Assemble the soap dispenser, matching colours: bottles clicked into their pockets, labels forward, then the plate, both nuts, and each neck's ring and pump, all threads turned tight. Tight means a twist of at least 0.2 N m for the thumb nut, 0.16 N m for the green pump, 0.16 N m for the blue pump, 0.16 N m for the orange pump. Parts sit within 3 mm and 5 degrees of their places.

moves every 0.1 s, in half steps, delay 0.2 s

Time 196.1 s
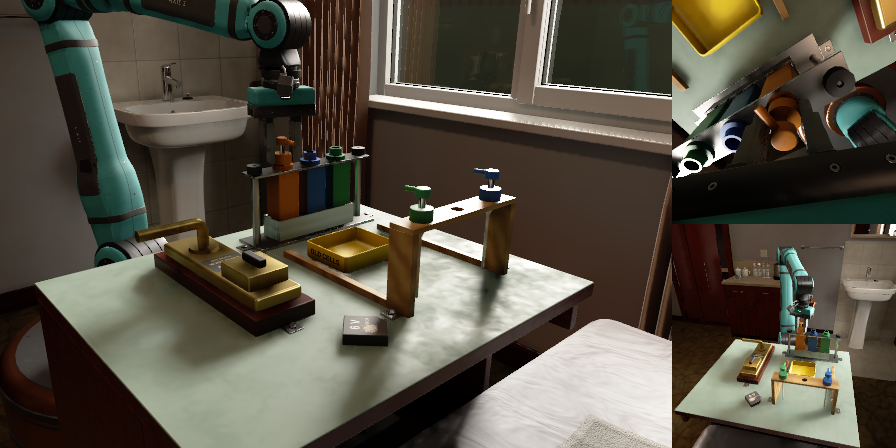C519 R474560504500600500402500480032

R498498502500642500500
R499498503500642500500
R498498501500642500500
R499498501500642500500
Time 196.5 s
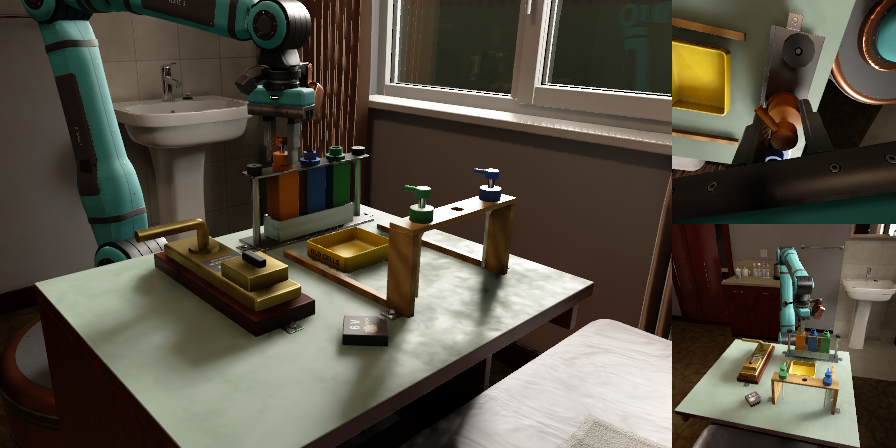C519 R474561504500600500419500559032

R499498502500642500500
R499498502500642500500
R500498502500642500500
R500498500500644500500
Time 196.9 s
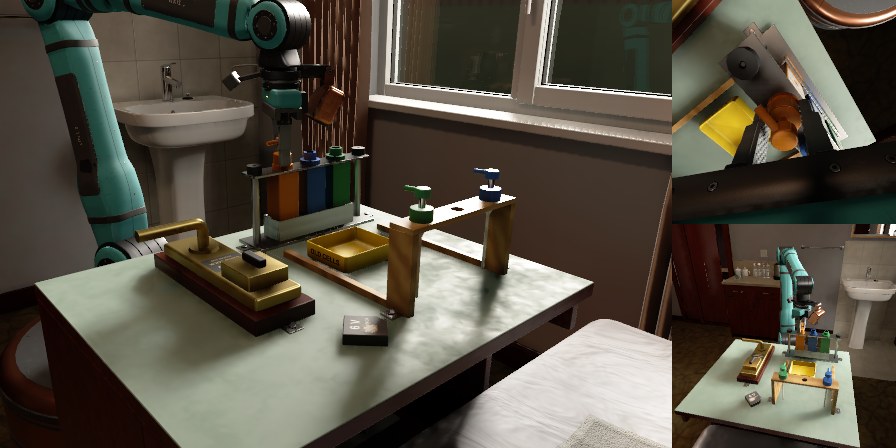C519 R474561504500600500489500599032

R500498500500644500500
R500498500500642500500
R500498500500642500500
R500498500500618500500
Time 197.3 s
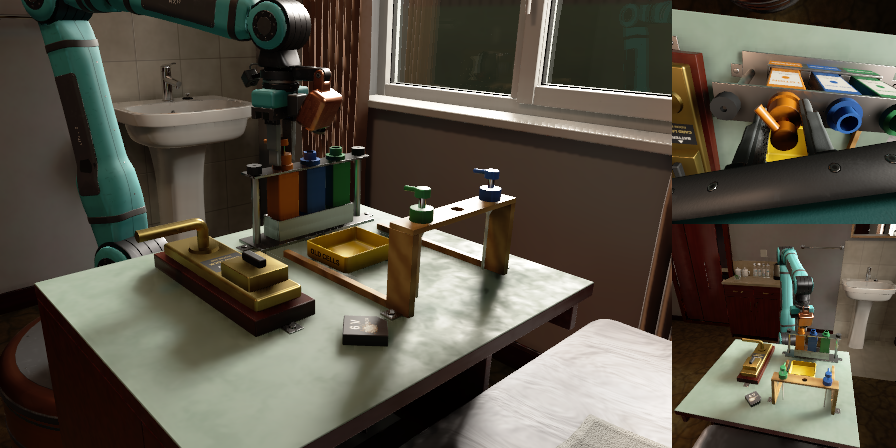C519 R474561505500600500567500574032

R500498500500574500500
hold
hold
hold
